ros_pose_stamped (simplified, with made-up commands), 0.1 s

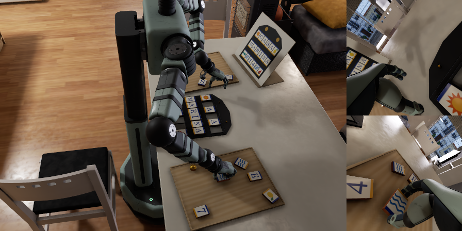R 232 -412 43, 0 -1 -100, 99 11 -1, 51, tips 13 7 105, 20 71 106, 5 71 105, -8 34 52. L 334 131 55, 0 0 -100, -99 11 0, 67, tips 13 0 105, 20 -79 105, 5 -79 105, -8 -34 56. Base. Camera -74 -1090 1170, 9 68 -73, 99 -13 0
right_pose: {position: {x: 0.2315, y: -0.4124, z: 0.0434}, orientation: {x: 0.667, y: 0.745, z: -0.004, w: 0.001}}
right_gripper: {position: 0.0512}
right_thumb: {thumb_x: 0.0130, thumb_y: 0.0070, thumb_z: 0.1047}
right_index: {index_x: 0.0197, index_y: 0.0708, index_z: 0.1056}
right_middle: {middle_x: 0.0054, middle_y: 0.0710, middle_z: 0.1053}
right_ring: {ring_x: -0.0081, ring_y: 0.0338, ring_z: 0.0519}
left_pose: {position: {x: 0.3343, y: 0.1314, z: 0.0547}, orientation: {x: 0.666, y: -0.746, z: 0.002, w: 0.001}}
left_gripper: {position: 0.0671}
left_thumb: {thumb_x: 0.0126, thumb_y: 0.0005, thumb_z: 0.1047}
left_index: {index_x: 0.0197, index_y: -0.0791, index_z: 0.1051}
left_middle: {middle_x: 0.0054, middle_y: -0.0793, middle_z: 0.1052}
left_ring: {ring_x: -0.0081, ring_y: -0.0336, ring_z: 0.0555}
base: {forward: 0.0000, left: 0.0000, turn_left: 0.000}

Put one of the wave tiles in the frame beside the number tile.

right_pose: {position: {x: 0.2243, y: -0.3894, z: 0.0549}, orientation: {x: 0.606, y: 0.795, z: -0.002, w: 0.004}}
right_gripper: {position: 0.0365}
right_thumb: {thumb_x: 0.0139, thumb_y: 0.0217, thumb_z: 0.1037}
right_index: {index_x: 0.0191, index_y: 0.0625, index_z: 0.1053}
right_middle: {middle_x: 0.0053, middle_y: 0.0636, middle_z: 0.1043}
right_ring: {ring_x: -0.0082, ring_y: 0.0338, ring_z: 0.0509}
left_pose: {position: {x: 0.3736, y: 0.1804, z: 0.0543}, orientation: {x: 0.653, y: -0.757, z: -0.001, w: 0.004}}
left_gripper: {position: 0.0675}
left_thumb: {thumb_x: 0.0126, thumb_y: 0.0011, thumb_z: 0.1047}
left_index: {index_x: 0.0197, index_y: -0.0793, index_z: 0.1051}
left_middle: {middle_x: 0.0053, middle_y: -0.0795, middle_z: 0.1052}
left_ring: {ring_x: -0.0080, ring_y: -0.0336, ring_z: 0.0557}
base: {forward: -0.0001, left: -0.0001, turn_left: 0.000}
